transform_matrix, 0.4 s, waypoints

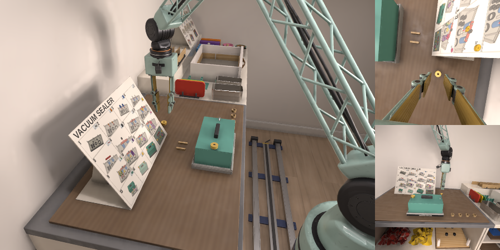R 698 -483 112, -2 1 -100, 100 0 -2, 44. Base. Camera 383 480 674, 17 -82 -55, -98 -22 2
matrix: 0.001 1.000 -0.017 0.698 1.000 -0.001 0.010 -0.483 0.010 -0.017 -1.000 0.112; gripper: 0.044
base: 0.000 0.000 0.000

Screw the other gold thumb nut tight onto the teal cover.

matrix: -0.276 0.961 -0.005 0.700 0.961 0.276 0.002 -0.484 0.003 -0.004 -1.000 0.056
